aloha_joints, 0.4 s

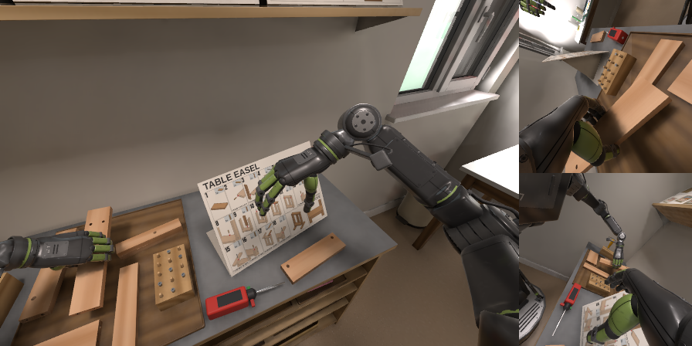R joints 62 50 -41 107 113 -84 -35, 399 -143 296, -8 20 -98, 0 98 20, 90, tips 15 -6 124, 21 99 126, 4 99 125, -13 99 122, -28 99 105. L joints 64 73 -78 92 115 -46 -92, 496 350 110, 42 7 -90, -8 100 4, 53, tips 16 -14 124, 20 -82 125, 4 -82 125, -13 -81 121, -27 -77 109. Torso joints 453. Base. Head -13 38. Camera 107 -18 635, 77 -17 -61, -22 -98 0
[1.113, 1.275, -1.363, 1.610, 2.000, -0.797, -1.603, 0.55, 0.016, -0.014, 0.124, 0.020, -0.082, 0.125, 0.004, -0.082, 0.125, -0.013, -0.081, 0.121, -0.027, -0.077, 0.109, 1.074, 0.874, -0.709, 1.864, 1.980, -1.472, -0.613, 0.94, 0.015, -0.006, 0.124, 0.021, 0.099, 0.126, 0.004, 0.099, 0.125, -0.013, 0.099, 0.122, -0.028, 0.099, 0.105, 0.453, 0.000, 0.000, 0.000, -0.222, 0.659]

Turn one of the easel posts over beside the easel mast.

[1.125, 1.401, -1.352, 1.937, 1.718, -0.575, -1.471, 0.40, 0.018, -0.064, 0.105, 0.020, -0.052, 0.118, 0.005, -0.065, 0.121, -0.012, -0.074, 0.121, -0.028, -0.077, 0.109, 1.043, 0.730, -0.701, 1.867, 2.096, -1.480, -0.695, 0.94, 0.015, -0.005, 0.124, 0.021, 0.099, 0.126, 0.004, 0.100, 0.125, -0.013, 0.099, 0.122, -0.028, 0.100, 0.105, 0.453, 0.000, 0.000, 0.000, -0.222, 0.659]
